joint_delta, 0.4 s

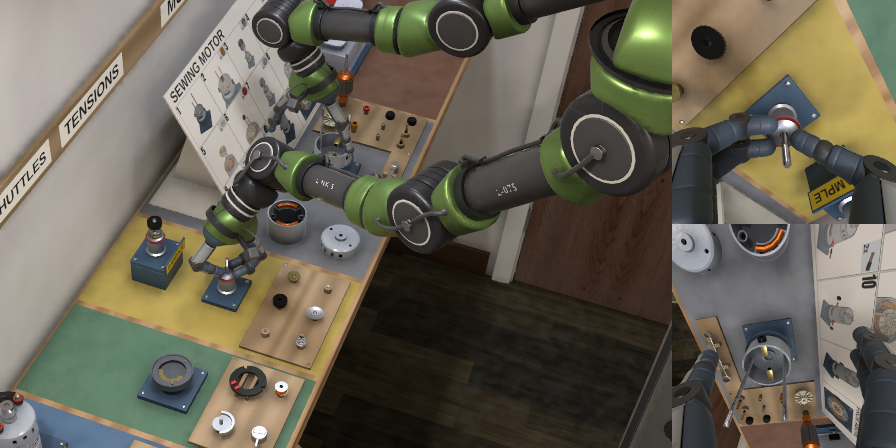R joints 2 47 29 -1 -116 -2, 637 -242 128, 0 0 -100, 100 0 0, 126, tips 0 -75 146, 12 74 147, -12 74 147. L joints -23 33 39 -46 -65 -91, 648 70 47, 3 5 -100, 66 75 6, 11, tips 0 14 129, 12 -14 131, -12 -14 131. Torso joints 816. Camera 64 1217 1441, 23 -67 -70, -92 -39 7

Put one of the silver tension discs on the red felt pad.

R500502497500501500500 L500503493499504503504t500504500i500496500m500497499
